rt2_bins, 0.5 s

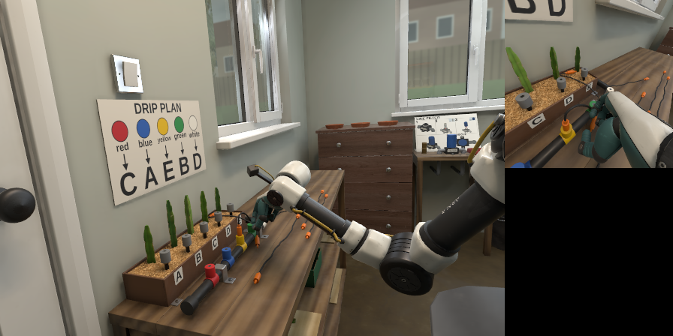R 636 -385 76, 41 26 -87, 54 -84 1, 14, tips 17 27 107, 17 67 108, 6 43 75, -10 40 66, -21 39 60. Base. Camera 219 345 409, 47 -86 -18, -88 -47 -8

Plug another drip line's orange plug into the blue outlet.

0 128 121 93 123 137 148 218 128 128 128 128 128 128 128 128 128 128 128 128 128 128 128 128 128 128
